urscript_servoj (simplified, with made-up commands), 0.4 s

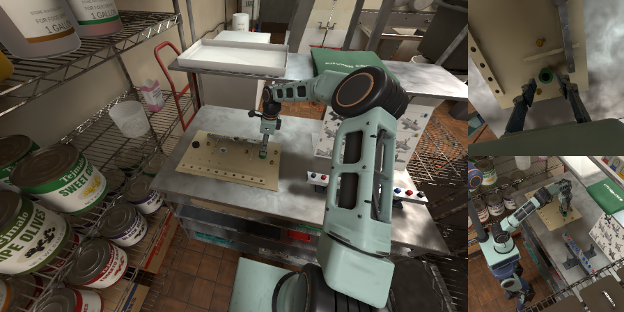R joints 7 55 37 77 -35 60 -55, 608 152 75, 0 0 -100, 100 1 0, 52. Torso joints 423. Base. Camera -4 154 677, 65 16 -75, 24 -97 0
servoj([0.1266, 0.9514, 0.6520, 1.3438, -0.6053, 1.0447, -0.9559])
rq_move(159)
set_torso([0.423])
set_base([0.000, 0.000, 0.0000])

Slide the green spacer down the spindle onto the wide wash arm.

servoj([0.1151, 0.9948, 0.6257, 1.3549, -0.6262, 0.9873, -0.9428])
